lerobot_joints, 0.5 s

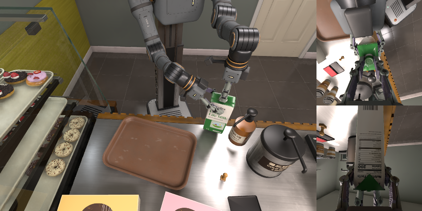R joints 27 -11 87 38 -76 -52, 648 13 1101, 47 73 -50, -84 54 0, 59. L joints 74 -20 35 -6 -110 68, 650 15 1161, 0 0 -100, -77 64 0, 26. Torso joints 836. Camera 1078 -330 1687, -63 13 -76, 22 97 -2
{"right_j1.pos": 26.9, "right_j2.pos": -10.7, "right_j3.pos": 87.3, "right_j4.pos": 37.6, "right_j5.pos": -76.4, "right_j6.pos": -51.6, "right_grip.pos": 55, "left_j1.pos": 74.2, "left_j2.pos": -20.3, "left_j3.pos": 34.9, "left_j4.pos": -5.9, "left_j5.pos": -109.9, "left_j6.pos": 68.1, "left_grip.pos": 24, "t1.pos": 836.0}

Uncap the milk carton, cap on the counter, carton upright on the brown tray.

{"right_j1.pos": 26.6, "right_j2.pos": -10.6, "right_j3.pos": 87.9, "right_j4.pos": 38.0, "right_j5.pos": -76.4, "right_j6.pos": -51.6, "right_grip.pos": 46, "left_j1.pos": 73.3, "left_j2.pos": -20.4, "left_j3.pos": 36.7, "left_j4.pos": -6.1, "left_j5.pos": -110.5, "left_j6.pos": 135.3, "left_grip.pos": 15, "t1.pos": 836.3}
